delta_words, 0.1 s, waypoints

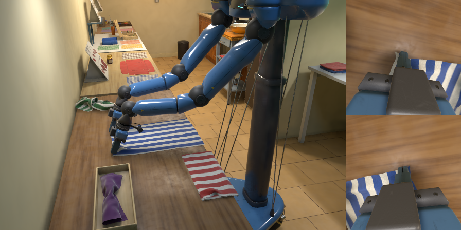R -343 722 1376, -39 92 -9, -23 0 97, 3. L -292 722 1164, -39 92 -9, -24 0 97, 0. Base. Camera 1540, -1 42 91, 100 2 0

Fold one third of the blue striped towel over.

R right 1 down 2 near 5 tipaway 0 open 1 L left 1 down 3 away 6 tipright 1 open 2 B500500500
